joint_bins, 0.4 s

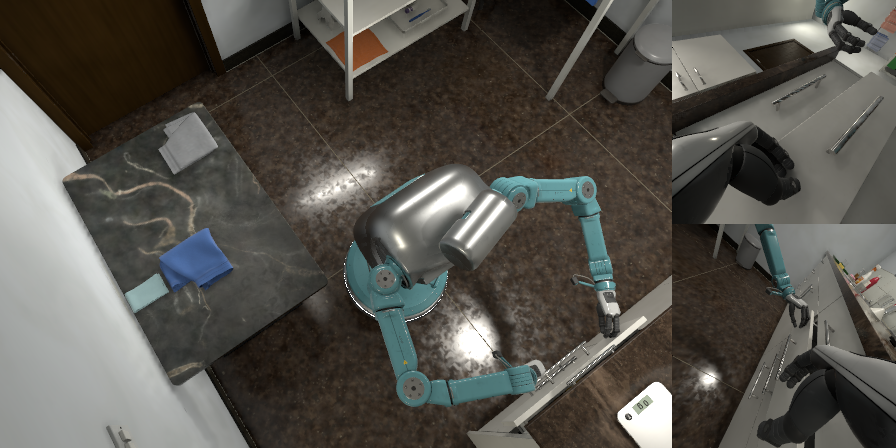R joints 110 27 -81 92 91 -68 -12, 596 -38 792, 3 -15 -99, 25 96 -13, 60, tips 15 9 125, 21 84 125, 4 84 125. L joints 60 65 -67 82 40 30 27, 669 321 680, 66 -43 -62, -52 34 -79, 13, tips 15 -33 124, 21 -61 126, 4 -60 125. Torso joints 77. Base. Camera 409 -541 2409, -32 19 -93, 58 82 -3

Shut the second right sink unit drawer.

128 128 128 128 128 128 128 160 128 128 128 128 128 128 128 128 128 134 124 125 121 123 128 134 36 128 128 128 128 128 128 128 128 128 128 128 128 128
